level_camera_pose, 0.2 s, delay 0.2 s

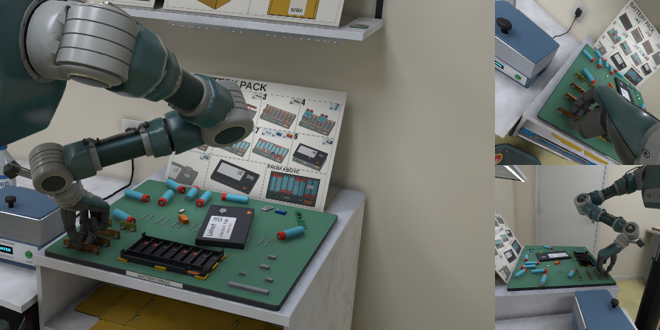R -305 647 1276, 0 100 0, 36 0 93, 7, tips 15 37 123, 24 60 125, 6 59 125, -10 40 66, -22 39 59. Base. Camera 677, 2 34 94, 100 -4 0
R424662569500600500536500593007t500500500i500500500m500500500r500500500l500500500 B500500500

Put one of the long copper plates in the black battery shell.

Rt500498501i500498500m500497501r500500501l500500501
